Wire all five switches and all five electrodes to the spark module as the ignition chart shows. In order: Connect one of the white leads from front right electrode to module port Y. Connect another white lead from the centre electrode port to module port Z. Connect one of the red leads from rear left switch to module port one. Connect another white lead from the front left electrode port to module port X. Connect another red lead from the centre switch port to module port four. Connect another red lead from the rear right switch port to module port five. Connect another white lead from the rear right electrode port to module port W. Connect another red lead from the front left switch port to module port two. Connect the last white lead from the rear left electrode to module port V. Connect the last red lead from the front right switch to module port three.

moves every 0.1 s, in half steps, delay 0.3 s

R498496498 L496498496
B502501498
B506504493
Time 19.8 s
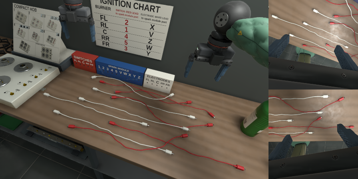C544 R573584357500600500599500489110e618550239 L444574402500600500599500490110e333526339

L498498500 B511508487
R496498500 B517511480
R494498502 B521513476
B523515474
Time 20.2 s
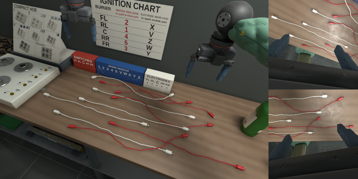C544 R575584356500600500599500487110e617550238 L447574404500600500599500487110e335526344

B525516471
B524515472
B523515474
B519512478
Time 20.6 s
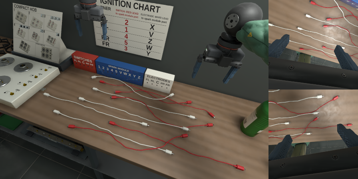C544 R582584355500600500598500480110e615550234 L459575414500600500598500480110e342526361

B515509482
B509506490
hold
hold
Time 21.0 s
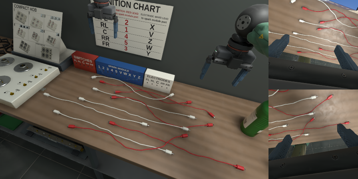C544 R589584353500600500596500473110e614550230 L469574419500600500596500474110e348526373

hold
hold
hold
hold
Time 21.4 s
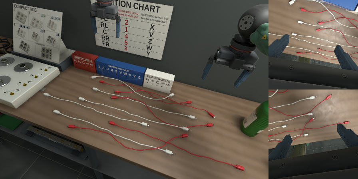C544 R589584352500600500596500472110e614550229 L470574419500600500596500472110e350526377

hold
hold
hold
hold
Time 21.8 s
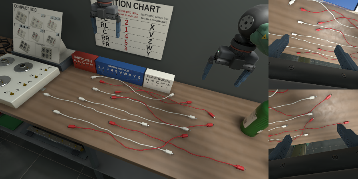C544 R590584353500600500596500472110e613550229 L471574420500600500596500472110e350526377

R494506506500502500491 L490508502500492500460
R494518520500506500500 L482522508500482500460
R492538536500512500500 L470544518500466500460
R488554548500518500500 L462564524500450500467
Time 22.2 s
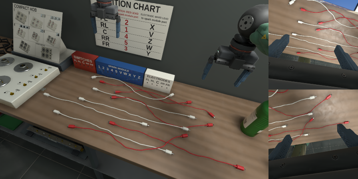C544 R589585353500600500596500472110e613550230 L470575420500600500597500475110e350526377

R486566552500522500500 L460578526500440500500e494538508
R488572552500524498500 L458584526500434500500e492534506
R490572548502524498500 L460582522502432498500
R490572546502524500500 L462582520502432498500
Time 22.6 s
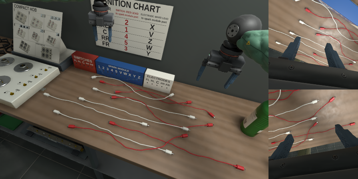C544 R588596363499600499592500460101e612552239 L463589425499600499600501509060e345532378

R490574546500524500500e484520564 L462586520500432500500
R488572546500524500500 L462584522500432500500
R488572548502524500500 L460586524500432500500e500546506
R488576548502524500500 L460586526500432500500e506540506
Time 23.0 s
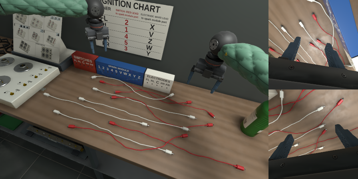C544 R586613374500600499583500444101e610556249 L455608430500600500582500557060e339539378

R490572548500524498500 L462584524500432500500
R490570548500524498500 L462584522502432500500
R488570546502524500500 L462582522502434500500
R490570544502524500500 L464582520500436500500e510546504
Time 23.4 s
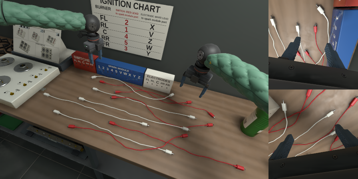C544 R584631385500600499571500430101e607562260 L447627436500600499543501590060e336547379

R490562538500520500500 L468570518500442500500e514540504
R492546532502516498500 L474554514502454500500e514540504
R494532520502512498500 L480538510502468500500e516534504
R494516512 L488522504500480500500e520526504
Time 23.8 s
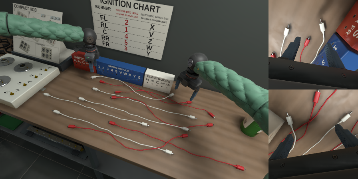C544 R582646395499600499558500418101e602568271 L440645441500600499496501600060e334555379

R496504504500502500500 L494504500e522514504
hold
hold
hold
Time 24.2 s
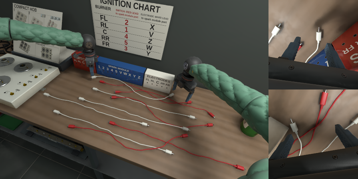C544 R582652399500600500553500415101e600570274 L437652443500600499479500598060e333558379

hold
hold
R496494498
R494492496 L496496498
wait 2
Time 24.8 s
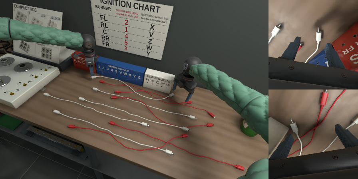C544 R582652399500600500553500415101e600570274 L437651443500600500480500598060e333557379

hold
L498508498
L498520498
L498536500
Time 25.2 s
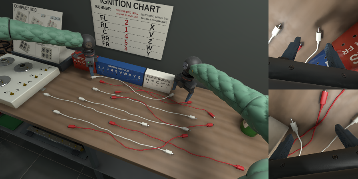C544 R581651399500600500553500415101e600570274 L437651443499600500480500598060e333557379

L498546500502500498500
L498552500
L496544500e532534506
L498532498
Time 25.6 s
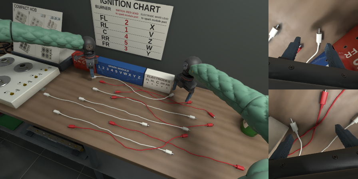C544 R581651399500600500553500415101e600570274 L437656443500600499480500598060e334560379

L498516498
L498504498
hold
L496498498500500500460
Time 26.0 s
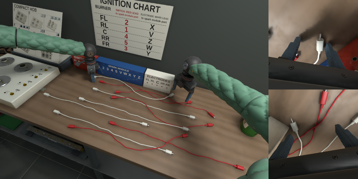C544 R581651399500600500553500415101e600570274 L437666443500600500480500598060e336565379

L496498498500500500460
L498496498500500500460
L498496498500500500460
L498496498500500500477
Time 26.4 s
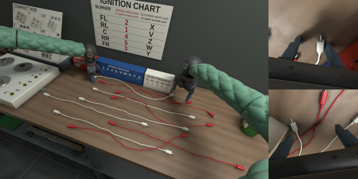C544 R581651399500600500553500415101e600570274 L437667443500600500480500598056e336566379

hold
hold
R498496498
hold
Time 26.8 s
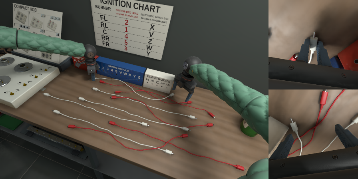C544 R581651399500600500553500415101e600570274 L437667443500600500480500598014e336566379

hold
R494492498500502500460 L496486496
R490488496500502500460 L492472494
R484478494500502500460 L488448488
R480472492500504500500 L484430482e490474498
R474466492500504500500 L480416480e486466496
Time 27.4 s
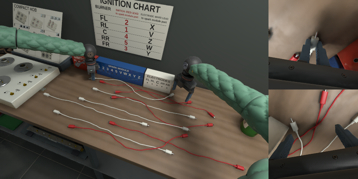C544 R581651399500600500552500415101e600570274 L437665443500600500480500598014e335564379

R472466492500506500500 L476410476e480468494
R464466496500508500500 L470410468498502500500e474468492
R456472498500508500460 L462418460e466466488
R448474502500510500464 L454428454500502500500
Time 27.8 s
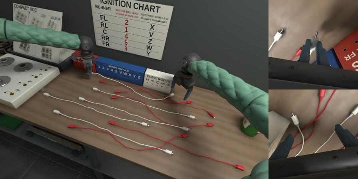C544 R576644397500600500549500413086e601567273 L433648439500600501480500598014e327555377

R442478506500514500500 L446440444500502500500
R438480510500514498500 L442452438498502500500
R434486512500516498500e474498548 L438462434498504500500e442490474
R432490514500516500500e472500550 L436474430e444488472
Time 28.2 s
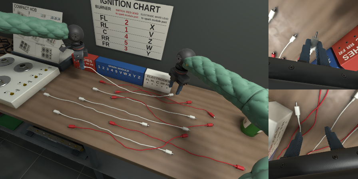C544 R567640398500600500543500410044e600566275 L426633430500600501481499598014e317548373

R430492516500516500500e470504550 L434478428500502500500
R430494514500516500500e468510552 L434482428500504500500
R432492514500516500500e466508554 L434484428
R432494516500516500500e466508550 L434484428498502502500
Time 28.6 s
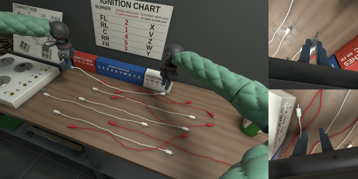C544 R551638401500600500530500405029e596565283 L411626414501600501484499599014e296543363

R436494516500516500500e464506552 L438484432498502500500
R444496512500514500500 L446484438498504500500
R456496508502512500500 L456490450
R470494506 L472488466
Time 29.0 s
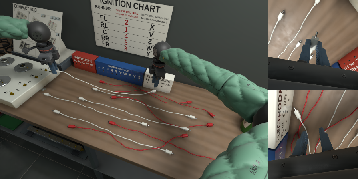C544 R536637405501600500518499402029e590564291 L397622399501600500486500599014e280542353

R482496504500504502500 L486492478
L496494488
hold
hold
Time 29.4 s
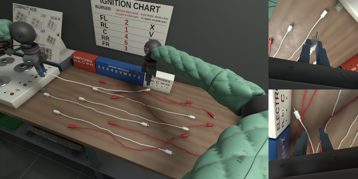C544 R529636407501600500513500401029e588565294 L390621391501600500487500599014e273543347

R500496496
hold
hold
R502496496
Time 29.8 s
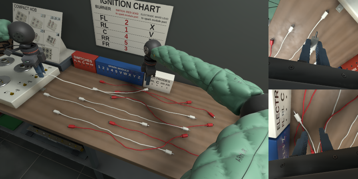C544 R529637407500600500512500401029e587565295 L389621390500600499487501599014e272543346

R504498496 L504496496
R504498496
R504498496
hold
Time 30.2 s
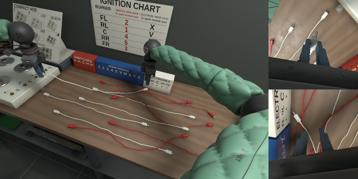C544 R529636407500600500512500401029e588565295 L389621390500600500487501599014e272543346

hold
L506492492
R498496498500498500500 L514486486e524474516
R498496498500496500500 L518484484502502500500e536430516
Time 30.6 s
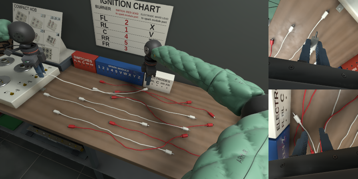C544 R529636407500600500512500401029e588565294 L390621390500600500487501599014e272543346

L520486484500502500500e548400516
R502498496500498500500 L516488486e554388512
R502498496500498500500 L506486490e554392504
R500498496500498500500 L502486492e540426502
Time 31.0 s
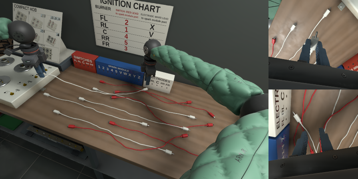C544 R528636407500600500514500401029e588565295 L393619388501600500488500599014e277530347

R498496496502498500500 L504488492502498500500e532462508
R496496498502498500500 L506490490e528478512
R498498498500498500500 L508490490500500500500e532474512
R498498498 L510488490e536466510
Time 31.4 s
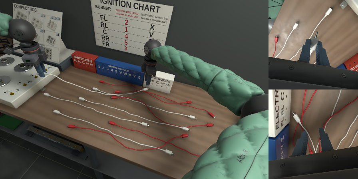C544 R529636406500600500515500401029e588565295 L394617386500600500487500599014e283513346

R500496498500496500500 L510488490e538462508
L510488490e536468508
R500496496500498500500 L510488488e532472508
R498498496500498500500 L510488488e534474510
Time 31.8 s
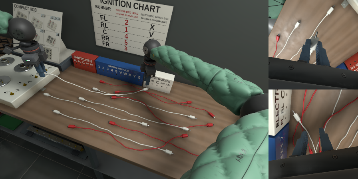C544 R528636407500600500517500402029e587565295 L396615385500600500487500599014e288505345

R496498498500494500500 L522476478e562438504
R494498498500490500500 L542456462e594396492
R494496498500486500500 L560440448500502500500e602394484
R496496496500484500500 L568434440498502500500e594412482
